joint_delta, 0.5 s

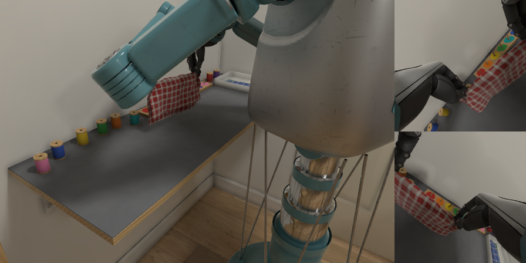R joints 42 -11 -51 88 -1 -90 40, 479 99 170, 1 1 -100, 97 24 1, 0, tips 14 47 123, 21 54 125, 4 43 123. L joints 23 51 -30 129 23 -89 59, 437 284 170, 1 0 -100, -97 -24 -1, 0, tips 13 -41 122, 21 -46 124, 3 -47 125. Torso joints 361. Base. Camera -375 627 461, 75 -47 -47, -52 -85 3

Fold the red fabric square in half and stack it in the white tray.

R499500499502498498501500t506532481i498477488m502493495 L497503502503500501501500t507469484i496522487m502511493 B578385432
